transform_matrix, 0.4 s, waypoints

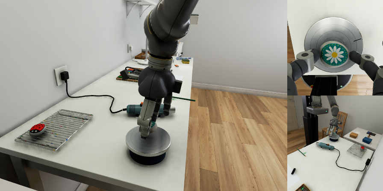R 485 -100 103, 9 0 -100, -6 -100 0, 53, tips 0 -40 176, 30 94 176, 0 36 178, -30 100 174. Camera 395 320 388, 23 -88 -41, -96 -27 3
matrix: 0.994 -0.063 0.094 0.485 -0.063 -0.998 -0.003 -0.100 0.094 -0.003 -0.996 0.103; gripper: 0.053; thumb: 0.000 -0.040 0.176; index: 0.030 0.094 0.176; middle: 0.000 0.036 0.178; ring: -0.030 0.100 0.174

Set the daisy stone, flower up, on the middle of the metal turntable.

matrix: 0.993 -0.063 0.097 0.487 -0.063 -0.998 -0.010 -0.099 0.097 0.004 -0.995 0.084; gripper: 0.038; thumb: 0.000 -0.030 0.174; middle: 0.000 0.022 0.175
